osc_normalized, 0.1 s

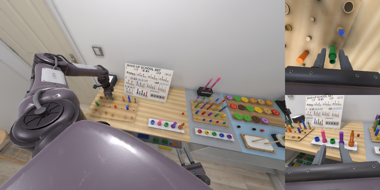R 302 -102 143, 71 67 -22, 69 -73 0, 33. L 385 568 69, -1 -1 -100, 77 64 -1, 33. Base. Head 34 53. Camera 116 43 767, 50 33 -80, 55 -83 0

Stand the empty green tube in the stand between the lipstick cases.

[0.000, 0.000, 0.000, 0.000, 0.000, 0.000, 0.39, 0.000, 0.000, 0.000, 0.000, 0.000, 0.000, 1.00, 0.000, 0.000, 0.000, 0.000, 0.000]
